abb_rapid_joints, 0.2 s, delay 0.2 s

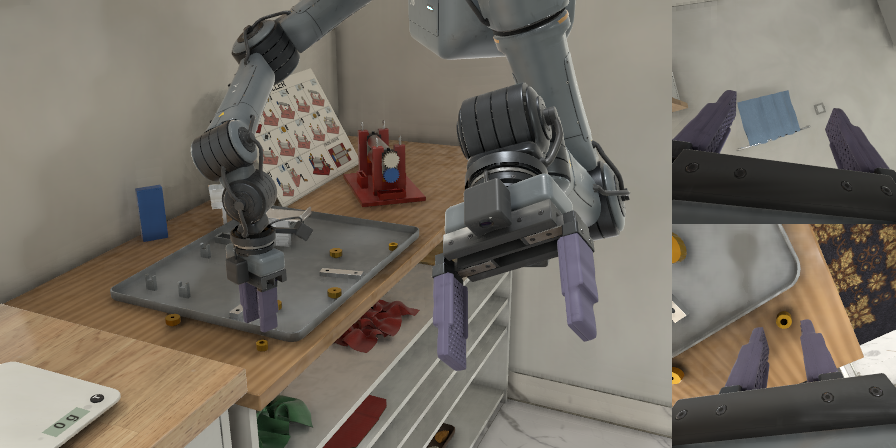R joints 59 0 -101 72 -70 -26 125, 366 54 907, 0 0 -100, -59 81 0, 35. L joints -20 0 66 134 0 -70 -9, 161 702 1208, 19 82 -54, -77 47 44, 94. Torso joints 626. Base. Camera 331 1212 1499, -8 -93 -35, -99 10 -4
T_ROB_R: MoveAbsJ [58.7,-0.5,-100.9,71.9,-69.7,-26.4,124.6], vmax, fine, tool0;
T_ROB_R: g_MoveTo 35.3;
T_ROB_L: MoveAbsJ [-20.2,-0.1,66.0,134.0,-0.1,-70.0,-9.4], vmax, fine, tool0;
T_ROB_L: g_MoveTo 94.0;
Set_torso [626.1];
Set_base [0.0,0.0,0.0];

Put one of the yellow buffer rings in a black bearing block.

T_ROB_R: MoveAbsJ [58.2,-0.5,-101.2,71.3,-68.9,-26.6,124.0], vmax, fine, tool0;
T_ROB_L: MoveAbsJ [-20.1,-0.1,66.1,134.0,-0.3,-70.0,-9.4], vmax, fine, tool0;
Set_base [0.1,0.0,0.0];
